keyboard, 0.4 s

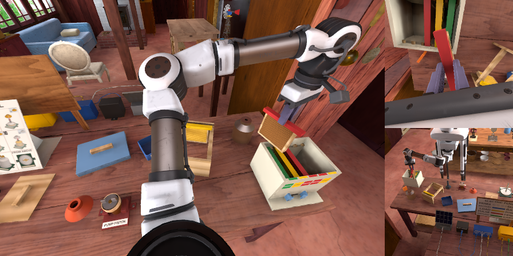R 289 312 356, -1 100 0, -88 -1 -48, 18. Base. Camera 600, 0 70 71, 100 0 0

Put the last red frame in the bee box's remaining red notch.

> d82 s33 e16 x6
